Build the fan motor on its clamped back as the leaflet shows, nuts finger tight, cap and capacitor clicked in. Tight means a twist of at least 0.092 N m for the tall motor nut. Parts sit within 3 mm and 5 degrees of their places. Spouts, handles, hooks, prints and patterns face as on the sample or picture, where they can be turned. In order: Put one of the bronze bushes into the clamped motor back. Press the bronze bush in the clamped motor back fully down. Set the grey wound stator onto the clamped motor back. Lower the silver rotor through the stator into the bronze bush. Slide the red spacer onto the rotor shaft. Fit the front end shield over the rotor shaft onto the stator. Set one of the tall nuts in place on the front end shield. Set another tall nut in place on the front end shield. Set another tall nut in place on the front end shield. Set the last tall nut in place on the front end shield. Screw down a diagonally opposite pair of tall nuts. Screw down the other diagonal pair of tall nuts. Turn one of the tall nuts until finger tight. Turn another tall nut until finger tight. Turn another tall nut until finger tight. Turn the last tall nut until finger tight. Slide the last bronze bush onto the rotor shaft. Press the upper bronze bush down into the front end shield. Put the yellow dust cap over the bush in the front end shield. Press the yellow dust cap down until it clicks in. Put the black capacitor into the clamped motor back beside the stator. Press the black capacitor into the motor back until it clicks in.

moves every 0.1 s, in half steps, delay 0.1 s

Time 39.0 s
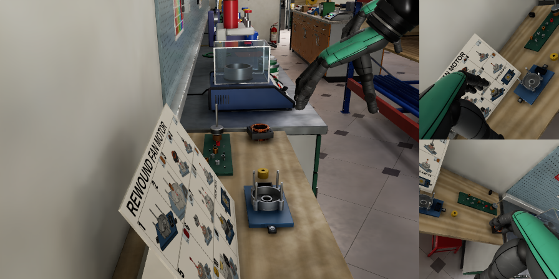C522 R599536476501600500408501539096t515488623i521606624m504606625r487607622l472604602e663548507 L556548406501600500592499461096t515512623i521394624m504394625r487393622l472396602e572543322

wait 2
R500502500e506496501 L500502500e499496496
Re511492505 Le501490492
R500500500e515488506 L500502500e503484490
R500502500e519484508 Le504480487
Re521482507 Le506476485
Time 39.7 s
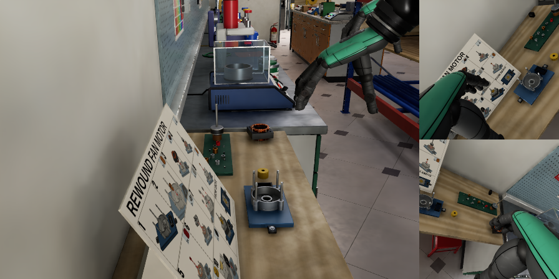C522 R599536476501600500408501539096t515488623i521606624m504606625r487607622l472604602e665546507 L556548406501600499592499460096t515512623i521394624m504394625r487393622l472396602e572541321

Re523478507 Le508472483
Re525476507 Le506470483
Re527474507 Le508466483
Re527472507 Le508466485
R500502502e527472505 L498500500e508466485
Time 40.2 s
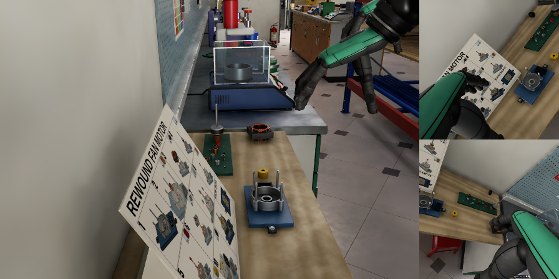C522 R599536476501600500408501539096t515488623i521606624m504606625r487607622l472604602e671540509 L556548406501600499592499460096t515512623i521394624m504394625r487393622l472396602e574533317

Re527472503 Le508466487
R498500500e523474503 Le509468489
Re520476501 L500500500e507472489
Re518478502 Le507474491
R502498500e516482502 Le505478493
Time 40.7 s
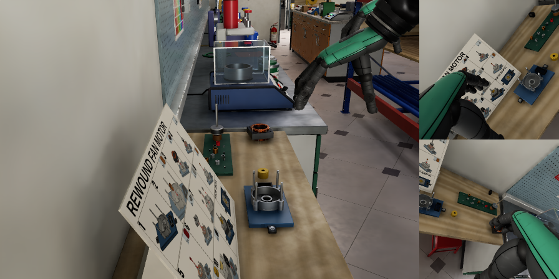C522 R599536476501600500408501539096t515488623i521606624m504606625r487607622l472604602e678533510 L556548406501600499592499460096t515512623i521394624m504394625r487393622l472396602e576524313

Re512484500 L500498500e503482496
L500498500e504486498
R500498500 L500496500
hold
hold
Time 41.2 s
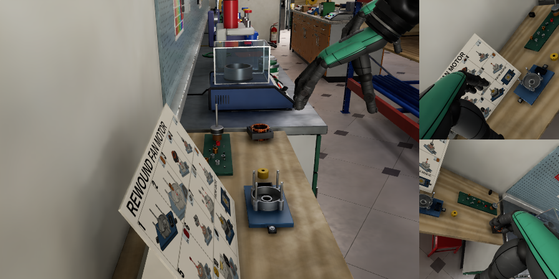C522 R599536476501600500408501539096t515488623i521606624m504606625r487607622l472604602e681529510 L556548406501600499592499460096t515512623i521394624m504394625r487393622l472396602e578520312

L502498500
hold
hold
B501499502
B505492509
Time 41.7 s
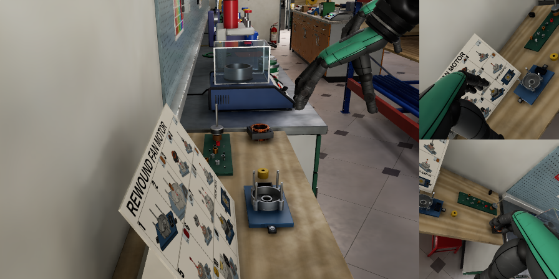C522 R599536476501600500408501539096t515488623i521606624m504606625r487607622l472604602e681529510 L556548406501600499592499460096t515512623i521394624m504394625r487393622l472396602e577520312

B512482521
B521471534
B528461546
B533454554
B536451559
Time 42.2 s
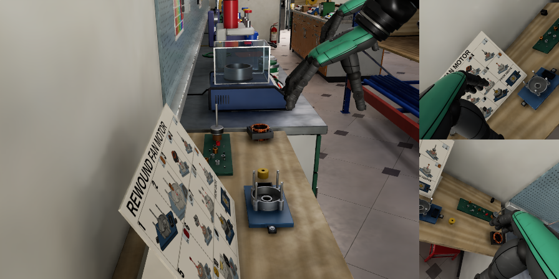C522 R588535482501600501405500530096t515488623i521606624m504606625r487607622l472604602e665529524 L552548408501600500595499469096t515512623i521394624m504394625r487393622l472396602e582520317

B537450560
B536452559
B532456554
B527462546
B521471535
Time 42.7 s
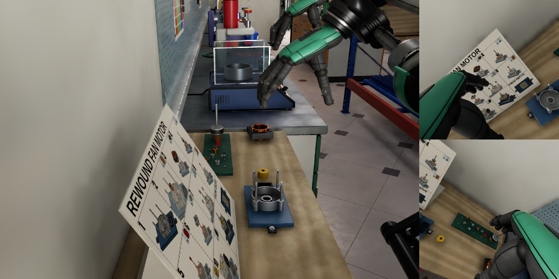C522 R559536494501600500400501509096t515488623i521606624m504606625r487607622l472604602e627529551 L540548414501600499600499491096t515512623i521394624m504394625r487393622l472396602e590520331

B514481523
hold
hold
hold
hold
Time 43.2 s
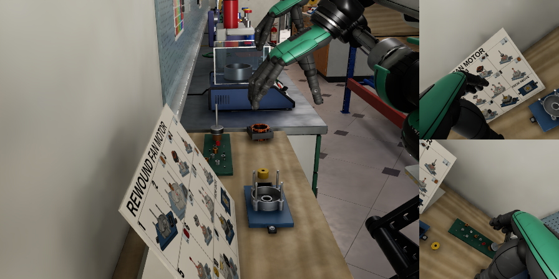C522 R549536495501600500400501502096t515488623i521606624m504606625r487607622l472604602e612529558 L536548414501600500600499498096t515512623i521394624m504394625r487393622l472396602e591520336

hold
hold
hold
L502498498
hold
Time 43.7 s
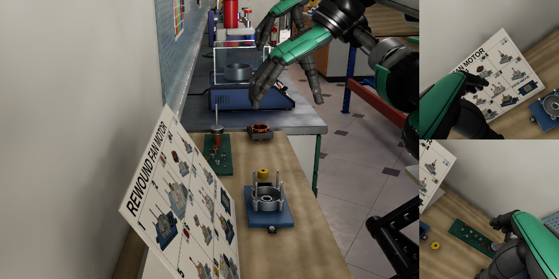C522 R549536496501600500400501502096t515488623i521606624m504606625r487607622l472604602e612529558 L536548415501600500600499498096t515512623i521394624m504394625r487393622l472396602e591520336

hold
hold
R500502498498500500500
R501504490494500499500
R499508480485498496500
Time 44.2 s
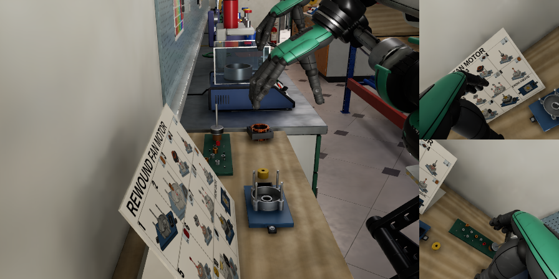C522 R549536495501600499400501502096t515488623i521606624m504606625r487607622l472604602e612529558 L536548414501600500600499498096t515512623i521394624m504394625r487393622l472396602e592520336

R500510468477498493500
R501514458471498492500
R502514449462498489500e502508504
R505512441454500484500e505510505
R508506433445502479500e501514506
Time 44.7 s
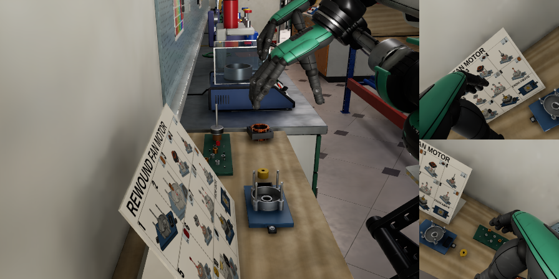C522 R550539483509596473400509499096t515488623i521606624m504606625r487607622l472604602e612531559 L536548414501600500600499498096t515512623i521394624m504394625r487393622l472396602e592520336

R509500426436506474500e499520506
R511488424429510467500e501518506
R509478426424514459500e503520508
R504462433417518452500
R493448446412522445500
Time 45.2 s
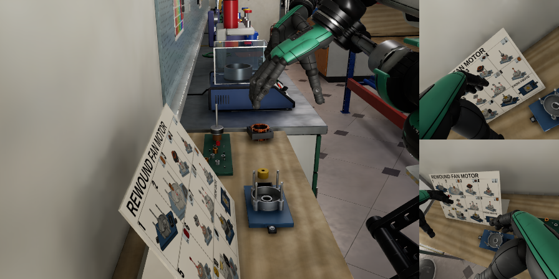C522 R553535461528556422407536493096t515488623i521606624m504606625r487607622l472604602e612535560 L536548414501600500600499498096t515512623i521394624m504394625r487393622l472396602e592520336

R479438462407528437500
R460432485404532428500e509526509
R439434510401534420500e513520508
R418446537400538412500e511524509
R399468565399542406500
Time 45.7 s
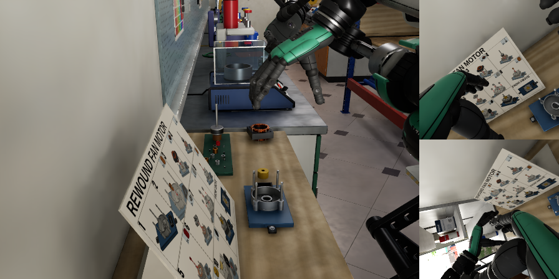C522 R544516455512471405435570470096t515488623i521606624m504606625r487607622l472604602e613542562 L536548414501600500600499498096t515512623i521394624m504394625r487393622l472396602e591520336

R398478586395540400500
R411482596388536397500
R426498600384532396500
R438532601382530394500
R447550593382528400500
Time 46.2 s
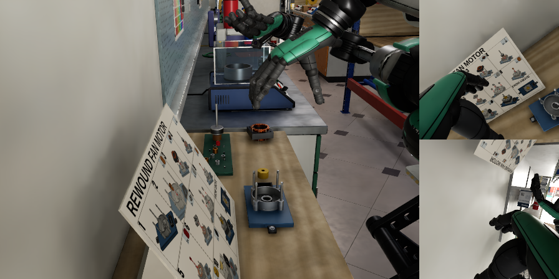C522 R515510482425436484482544412096t515488623i521606624m504606625r487607622l472604602e617548564 L536548414501600500600499498096t515512623i521394624m504394625r487393622l472396602e592520336

R454538580386526410500
R462528563387524418500e477502493 Le500500500
R477530543389522421500e473506491
R493540527393520423500e470510490
R504546516400520424500e470508490
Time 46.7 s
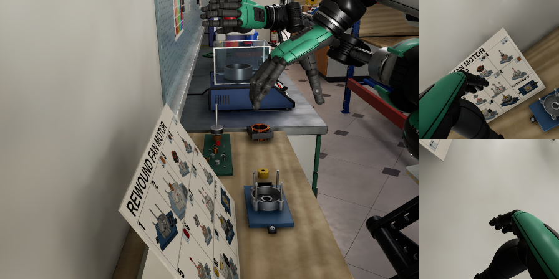C522 R504524502408525529463462415096t515488623i521606624m504606625r487607622l472604602e614550564 L536548414501600500600499498096t515512623i521394624m504394625r487393622l472396602e592520336

R509556505408520425500e468510488
R516556496418518424500e470512490
R525552489426516425500e468516488
R534544482437512429500e470518488
R535554488466510442500e483508492
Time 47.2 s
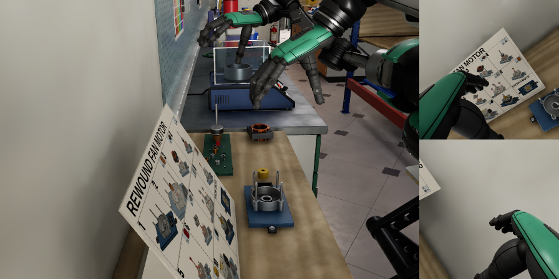C522 R509539501448586498422452459096t515488623i521606624m504606625r487607622l472604602e606553561 L536548414501600500600499498096t515512623i521394624m504394625r487393622l472396602e591520336

R531570502498506456500e498494498
R528578511514502464500e504490501
R526572515516500470500e506492503
R522556515515500476500e504494501
R520546514512500480500e504496501
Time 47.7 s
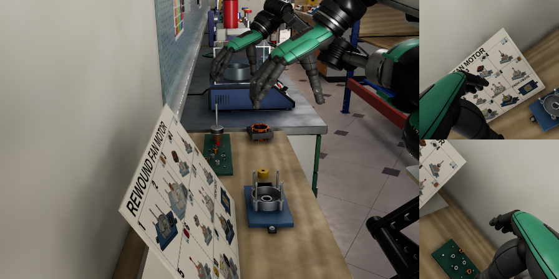C522 R520560501489599494406488468096t515488623i521606624m504606625r487607622l472604602e605553561 L536548414501600500600499498096t515512623i521394624m504394625r487393622l472396602e591520336

R516534512508500485500e504494501
R513522508505502489500
R508512503503500494500
hold
R500500500
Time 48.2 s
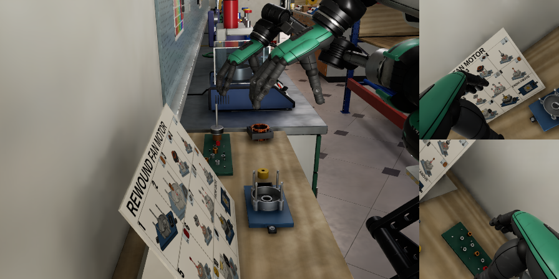C522 R523567504500600500405500468096t515488623i521606624m504606625r487607622l472604602e606552561 L536548414501600500600499498096t515512623i521394624m504394625r487393622l472396602e591520336

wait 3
Ri501500500r500492501l500499501
Ri502500500m501500500r500462496l502480507
Rm502500500r502437471l505448499
Ri502500500m502500500r502445450l507437472
Rr502471450l505457453
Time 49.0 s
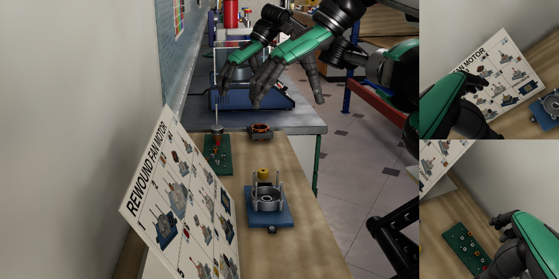C522 R523567504500600500405500467096t515488623i523605624m505606625r487569617l473583609e606552561 L536548414501600500600499498096t515512623i521394624m504394625r487393622l472396602e591520336

Rr501494474l502484460
Rl500499483
Rr501500498l501500497
R498504498t500505501i500491501m500494500r500501496l501501497 L504504485500506500500
R492512497t500511501i500486501m500489500 L509514463500520500500
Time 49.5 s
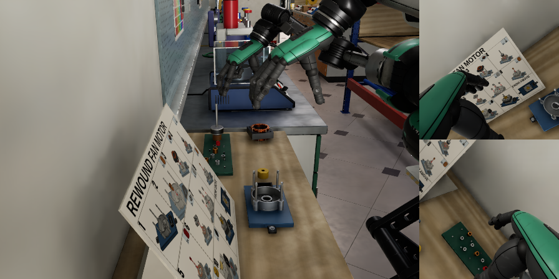C522 R523567504500600500405500467096t515488623i524605624m506606625r490540570l478538563e606552561 L536548414501600500600499498096t515512623i521394624m504394625r487393622l472396602e591520336

R485522496500500502500t500511501i500486501m500488500r500500498 L515524442500530500500
R483528494500498502500t500513500i500489500m500488500l500500499 L517528429500534500500
R481532496498498502500t500513500i500489500m500488500 L519528427500536500500
R479534497499498504500t500513500i500489500m500488500 L519526429500538500500
R479536497499498504500t500513500i500489500m500488500 L519528429500538500500
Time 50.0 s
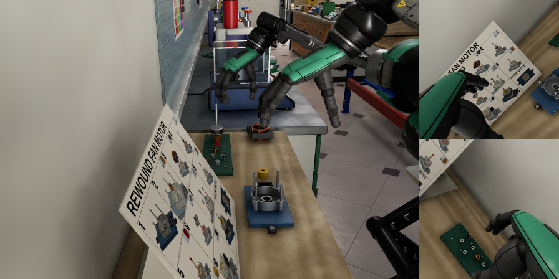C522 R519573503499600499406499466069t515504624i524586626m506590625r490540566l479539560e605554561 L540554399501600500596499472096t515512623i521394624m504394625r487393622l472396602e602534321

R479534497t500512500i500488500m500488500 L519528427500536500500
R479534495500498502500t500510500i500488500m500488500 L519528427500536500500
R479534495501496504500t500509500i500489500m500488500 L519528427500538500500
R479536495499496504500t500509500i500494500m500493500 L517526431500536500500
R479536497t500508500i500496500m500495500 L516524435498534500500
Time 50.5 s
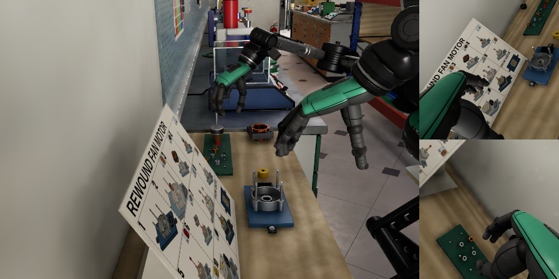C522 R514582502496600499407496464034t515521624i524568626m506571625r490540566l479539560e603557560 L545562380500600500581500441096t515512623i521394624m504394625r487393622l472396602e620549312

R479536497498498502500t500503500m500497500 L512518454498524500500
R479534497498498502500t500502499i500498499m500498499 L505508479500512500500
R479534497499498504500t501511497i499494498m500493498r500500498l500500498
R479534495499498504500t500501500i500501500m500499500r500501500l500500499e491504495
R479536495498498502500i500502501r500500501 L500500500
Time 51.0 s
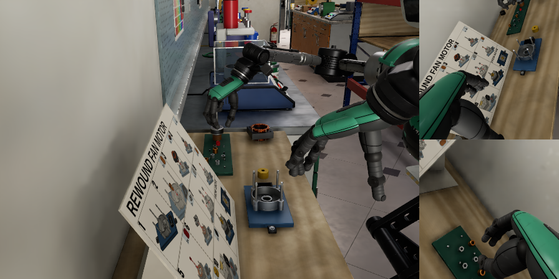C522 R508592501494600497408493462019t515530624i524563625m506565625r490540566l479539560e601560559 L547566370500600500569500427096t515512623i521394624m504394625r487393622l472396602e627553311

R479532497501498504500r500500501l500500501
R479536497501498504500i500501500
R479534495499496504500
R481534494
R479534497498498502500
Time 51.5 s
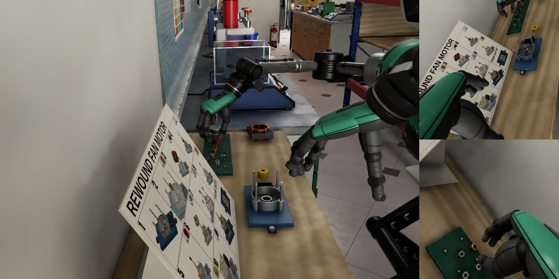C522 R502600499491600497409491460021t515529624i524565626m506565625r490540566l478539560e598563557 L547566370500600500569500428096t515512623i521394624m504394625r487393622l472396602e627553311

R481532496
R483528496498498502500
R488524498
R492524499500500502500
R496518501500500502500
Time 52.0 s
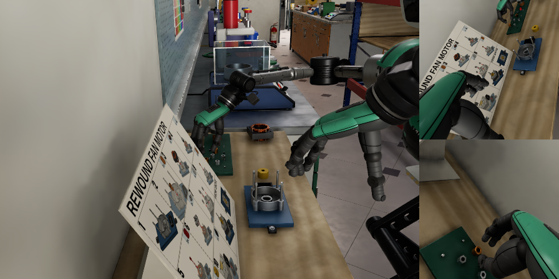C522 R497610498490599495410489458021t515529624i524565625m506565625r490540566l478539560e596566555 L547566370500600500569500428096t515512623i521394624m504394625r487393622l472396602e627553311

hold
hold
hold
hold
R502510498
R501518494
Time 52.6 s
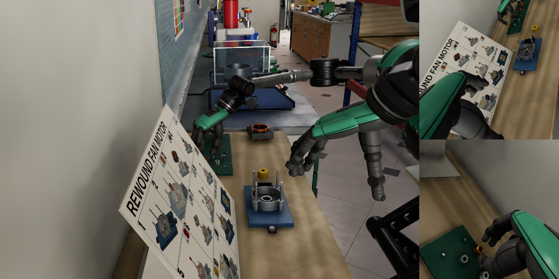C522 R497612498489599495410488458021t515529624i524565625m506565625r490540566l478539560e595567555 L547566370500600500569500428096t515512623i521394624m504394625r487393622l472396602e627553311

R499522494
R500518498
R500512500
hold
hold
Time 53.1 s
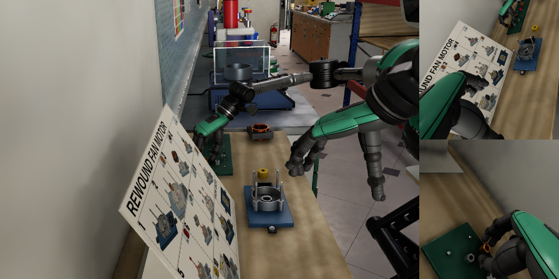C522 R497616497489599495410488458021t515529624i524565625m506565625r490540566l478539560e595569554 L547566370500600500569500428096t515512623i521394624m504394625r487393622l472396602e627553311

Rt500503500i500498500m500497500
Rt500505500i500495500m500495500
hold
Rt500504500i500495500m500495500
Rt500504500i500495500m500495500
Rt500502500i500495500m500495500
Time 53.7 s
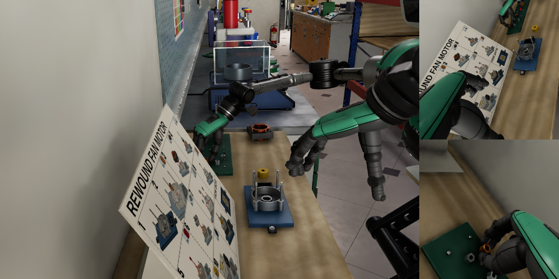C522 R497617497489599495410488458012t515533624i524560625m506560625r490540566l478539560e595569554 L547566370500600500569500428096t515512623i521394624m504394625r487393622l472396602e627553311

Ri500499500m500499500
Rt500506498i499498499m500498498r500500499l501500499
Rt501511496i499497498m500496497r500500497l501500497
Rt501512496i499495498m500495497
Rr500500497
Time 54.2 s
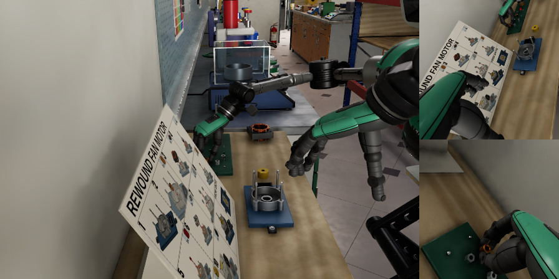C522 R497617497489599495410488458009t515534624i524558625m506558625r490540565l479539559e595569554 L547566370500600500569500428096t515512623i521394624m504394625r487393622l472396602e627553311

Ri499494498m500494498r500500497l501500498
R502498500r500500497l501500498
Rr500500497l500500498
R500498500r500500497l500500498
hold
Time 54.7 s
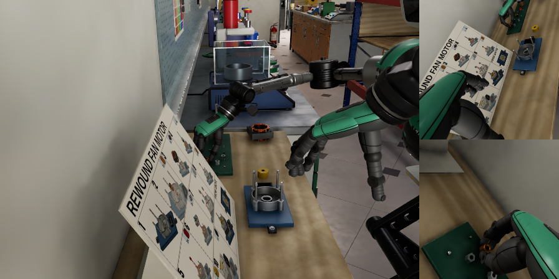C522 R497617497489599495410488458008t516535624i524557625m506558625r490540561l479539555e595569554 L547566370500600500569500428096t515512623i521394624m504394625r487393622l472396602e627553311

R500496500r500501497l500501498
R500488500
R500480500
R502476500r499501499l500501499
R502476500
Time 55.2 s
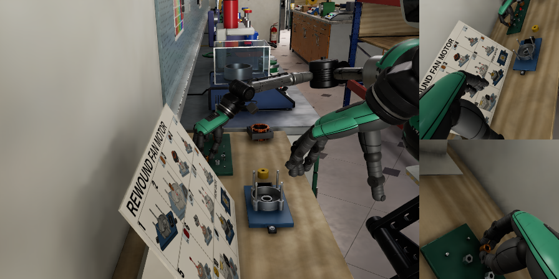C522 R497614497489599495410488458008t516535624i524557625m506558625r491541557l479540552e595568554 L547566370500600500569500428096t515512623i521394624m504394625r487393622l472396602e627553311

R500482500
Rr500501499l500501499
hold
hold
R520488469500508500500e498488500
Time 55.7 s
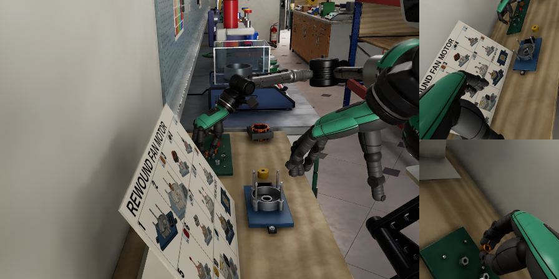C522 R497611497489599495410488458008t516535624i524557625m506558625r490542556l478542551e595567554 L547566370500600500569500428096t515512623i521394624m504394625r487393622l472396602e627553311

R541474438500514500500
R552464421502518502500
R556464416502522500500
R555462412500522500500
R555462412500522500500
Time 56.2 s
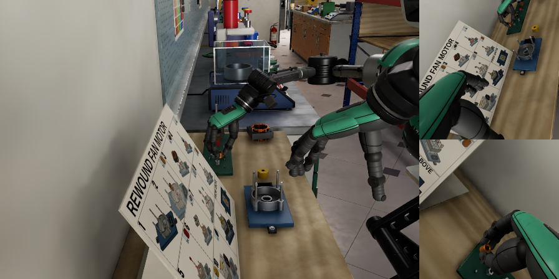C522 R508604480488599497405488472007t516535624i524557625m506558625r490542556l478542551e593565553 L547566370500600500569500428096t515512623i521394624m504394625r487393622l472396602e627553311

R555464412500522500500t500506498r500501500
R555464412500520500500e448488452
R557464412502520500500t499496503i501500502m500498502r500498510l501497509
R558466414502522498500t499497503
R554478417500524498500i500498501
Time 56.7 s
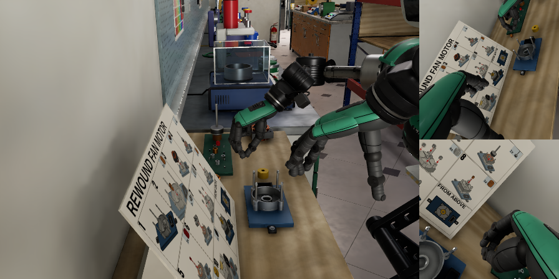C522 R523594456487599500401487492000t515541623i524554625m506552625r490541561l479540555e580563541 L547566370500600500569500428096t515512623i521394624m504394625r487393622l472396602e627553311

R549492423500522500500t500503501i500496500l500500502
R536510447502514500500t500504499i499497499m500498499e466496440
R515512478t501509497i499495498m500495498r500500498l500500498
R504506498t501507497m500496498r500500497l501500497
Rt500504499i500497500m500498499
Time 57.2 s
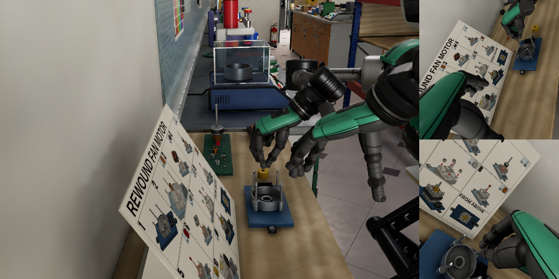C522 R532594443488599502401488505000t515542624i523551625m506551625r490540566l479539559e569562525 L547566370500600500569500428096t515512623i521394624m504394625r487393622l472396602e626554311

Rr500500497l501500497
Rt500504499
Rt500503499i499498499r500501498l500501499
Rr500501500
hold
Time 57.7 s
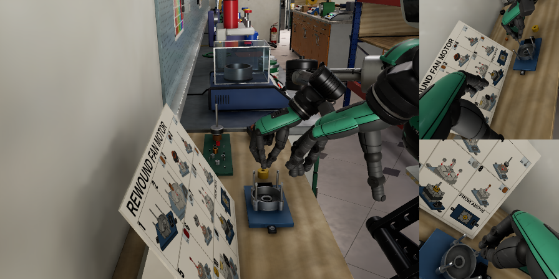C522 R532594443488599502401488504000t515541625i524550626m506550625r490540561l479540555e569562525 L547566370500600500569500428096t515512623i521394624m504394625r487393622l472396602e627553311

Rt500504499l500500501
hold
hold
Rl500500499
hold
hold
hold
hold
Rl500500501
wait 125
Rt500502499i500501500
Rt500491502i502514503m499493493
Rt500475503i500531504m498487475r500500501
Rt497454500i494545500m499490459r500500502l501500501
